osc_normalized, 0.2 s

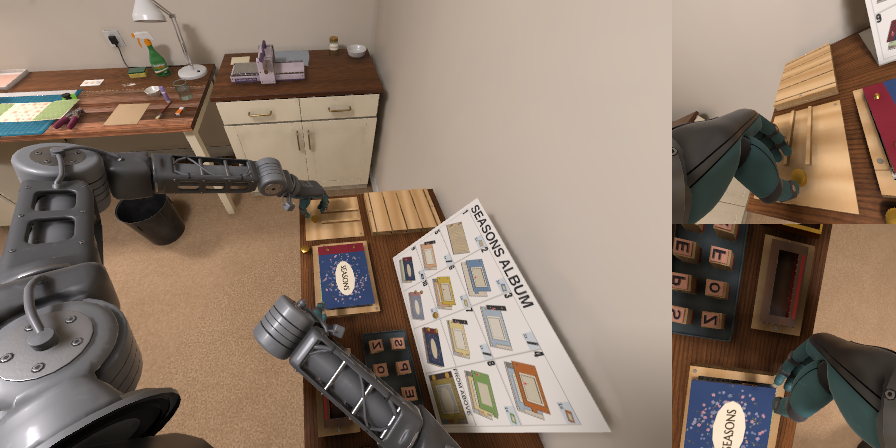R 307 215 59, 71 37 -60, -54 -28 -80, 15, tips 15 32 124, 24 62 125, 7 62 125, -10 40 66. L 501 477 39, 0 0 -100, -99 12 0, 34, tips 15 -22 124, 24 -71 125, 6 -72 125, -10 -40 66. Base. Head 48 55. Camera 209 54 685, 39 43 -82, 74 -67 0

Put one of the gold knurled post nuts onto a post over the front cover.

[0.039, -0.078, 0.091, 0.045, -0.040, 0.171, 0.58, 0.000, -0.009, 0.000, 0.000, 0.010, 0.000, 0.000, 0.007, 0.000, 0.000, 0.000, 0.000, 0.000, 0.000, 0.000, 0.000, 0.000, 0.000, 0.28, 0.000, 0.000, 0.000, 0.000, 0.000, 0.000, 0.000, 0.000, 0.000, 0.000, 0.000, 0.000, 0.000, 0.000, 0.000, 0.000, 0.000]
